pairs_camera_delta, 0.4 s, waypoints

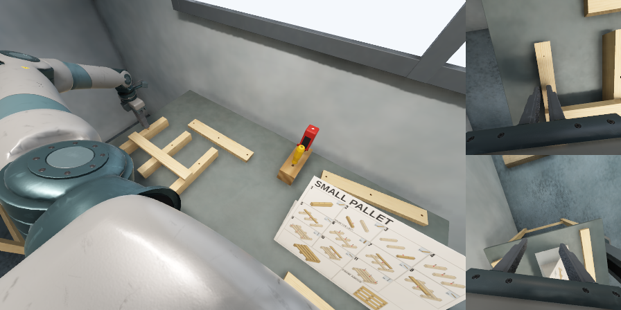R 657 351 303, 0 59 81, -88 39 -28, 76. L -455 -157 936, 1 58 81, 80 49 -36, 16. Base. Head 37 54. Camera 730, 0 -59 -81

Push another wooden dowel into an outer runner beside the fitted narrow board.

R: position x=-2 y=-5 z=+1 rotation rx=+0.1 ry=-0.1 rz=+0.0 | L: position x=+14 y=-18 z=-24 rotation rx=-0.3 ry=-0.1 rz=+0.5 grip=+1 | base forward=+0 left=+0 turn_left=+0.0
